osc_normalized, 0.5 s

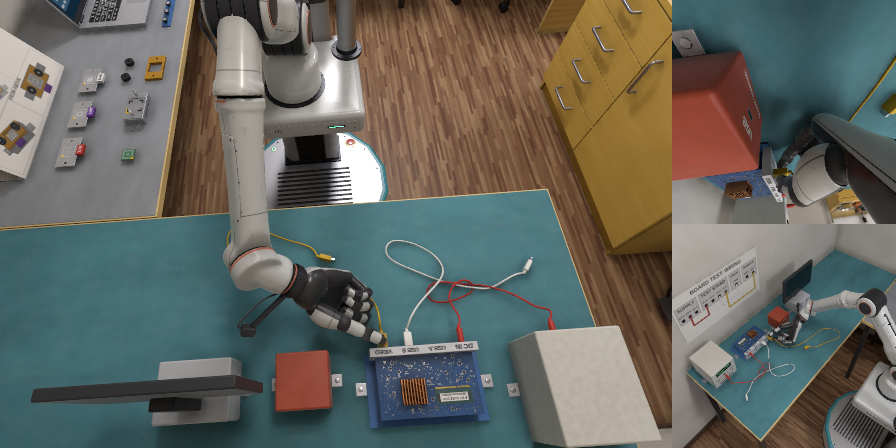R 762 145 54, 61 79 -9, -36 17 -92, 0, tips 15 55 175, 23 84 179, 9 64 89, -14 61 80, -31 60 73. Base. Camera 885 90 841, -44 -1 -90, 7 100 -4

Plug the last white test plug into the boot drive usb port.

[-0.134, -0.175, 0.067, -0.184, -0.001, 0.001, 0.88, 0.033, -0.044, 0.009, -0.012, 0.021, -0.005, 0.002, -0.010, 0.068, 0.002, -0.020, 0.060, 0.004, -0.021, 0.055, 0.000, 0.000, 0.000]
